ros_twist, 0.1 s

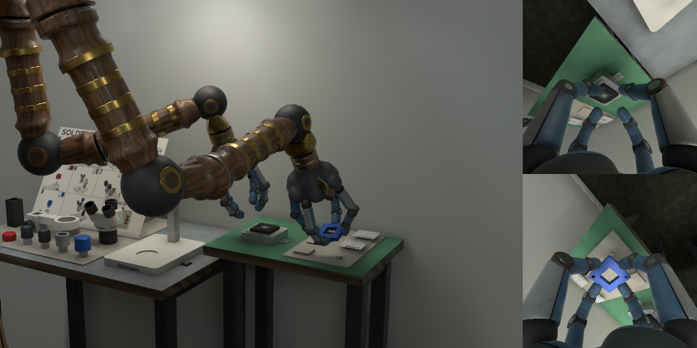R 718 -107 875, 39 7 -92, -58 79 -19, 51, tips 0 -36 177, 35 0 178, 0 35 177, -36 0 178. L 597 109 889, 34 2 -94, -57 80 -19, 51, tips 0 36 178, 34 0 178, 0 -35 178, -34 0 178. Base. Camera -47 -1471 1367, 39 89 -23, 92 -40 1

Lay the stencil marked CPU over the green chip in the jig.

right_twist: {linear: {x: -0.030, y: -0.078, z: 0.025}, angular: {x: 0.06, y: -0.27, z: -0.08}}
right_gripper: {position: 0.036}
right_thumb: {thumb_x: 0.000, thumb_y: 0.000, thumb_z: 0.000}
right_index: {index_x: 0.000, index_y: 0.000, index_z: 0.000}
right_middle: {middle_x: 0.000, middle_y: 0.000, middle_z: 0.000}
right_ring: {ring_x: 0.000, ring_y: 0.000, ring_z: 0.000}
left_twist: {linear: {x: 0.212, y: -0.054, z: -0.029}, angular: {x: 0.18, y: 0.12, z: 0.03}}
left_gripper: {position: 0.055}
left_thumb: {thumb_x: 0.000, thumb_y: 0.000, thumb_z: 0.000}
left_index: {index_x: 0.000, index_y: 0.000, index_z: 0.000}
left_middle: {middle_x: 0.000, middle_y: 0.000, middle_z: 0.000}
left_ring: {ring_x: 0.000, ring_y: 0.000, ring_z: 0.000}
cmd_vel: {linear: {x: 0.000, y: 0.000}, angular: {z: 0.00}}
